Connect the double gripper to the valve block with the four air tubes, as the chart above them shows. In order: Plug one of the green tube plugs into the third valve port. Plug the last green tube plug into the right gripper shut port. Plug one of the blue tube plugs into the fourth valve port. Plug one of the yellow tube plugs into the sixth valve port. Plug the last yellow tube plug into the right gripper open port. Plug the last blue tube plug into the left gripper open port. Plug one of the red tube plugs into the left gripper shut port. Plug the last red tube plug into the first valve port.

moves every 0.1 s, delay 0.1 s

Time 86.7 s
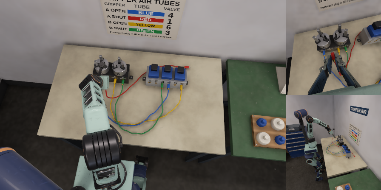C567 R446750379503585552600499495013e470640274

R495524501504500500500e500503517
R495525501504500500500e504504521
R496527501504500500500e506506526
R496529501504501500500e511509531
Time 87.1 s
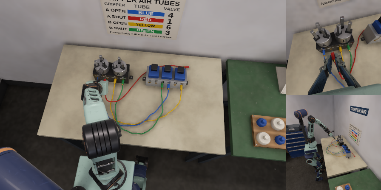C567 R444759379503583556600499495013e468641281

R496529501504502500500
R495529504504503500500e516518542
R495530509504506501500e515524548
R495525510503507501500
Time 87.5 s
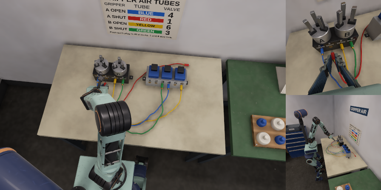C567 R442774380506579561600499492013e474647297

R497515509501507500500
R499507506500505500500
R500504503500503500500
hold
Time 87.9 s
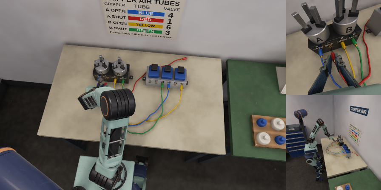C567 R441780383511578561599500483013e476655310

R500500501
hold
hold
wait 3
R500500503500498500500
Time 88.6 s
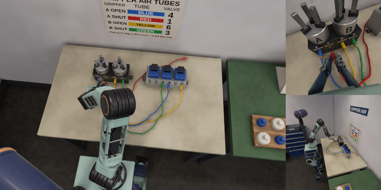C567 R441781384511578562598500482013e476655311

R501501510501494500500
R502501513501494500500
R502501512
R501499511500499500500
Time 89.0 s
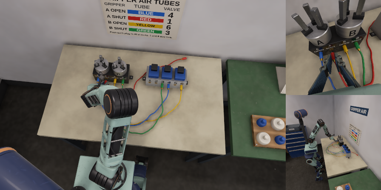C567 R441781387507578563599500488013e478656312

R500499510
R500500510
R501500511
R501499511
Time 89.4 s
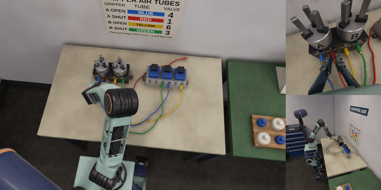C567 R441781390507578562599500489013e479657313

R501499510
R501499509
R501500510
hold
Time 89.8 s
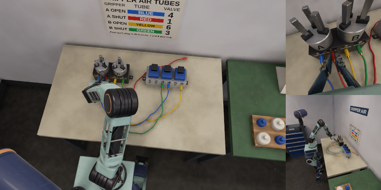C567 R442781391507579561599500489013e478657313

hold
R500500502501500500500
R500500501502500500500
R500500500
R500499498
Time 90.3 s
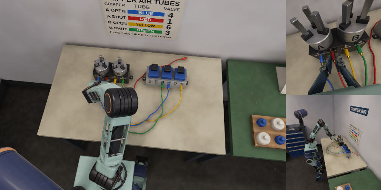C567 R442781391506578562599500490013e479657313

hold
hold
R500500498500500500515
hold
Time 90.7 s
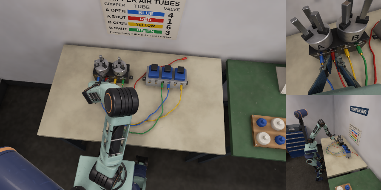C567 R442781391506578563599500490013e479657313

R500499499
R500500501
hold
hold
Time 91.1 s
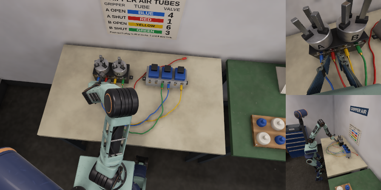C567 R442781391506578563599500490029e479657313

hold
R499491493
R500479487500501500504
R506464488501505500500
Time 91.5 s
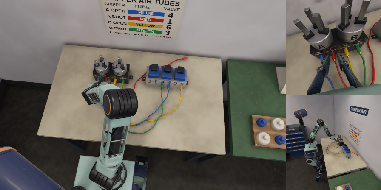C567 R441778389506578563599500489028e478656311

R513454493500509499500
R518449498500511499500
R520449501501511500500
R526453505501512500500
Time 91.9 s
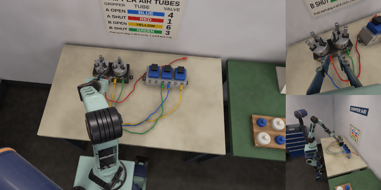C567 R447759386515577562597500477033e469644291

R533459509500513500500
R542472514500514499500
R548485517501514499500
R551494519501513499500e519505516
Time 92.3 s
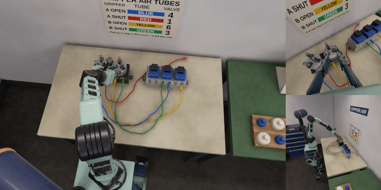C567 R463743391527576559591500458033e464641280

R552498520501512499505
R552500521501512499500
R551500522501512499500
R550500522502511499497
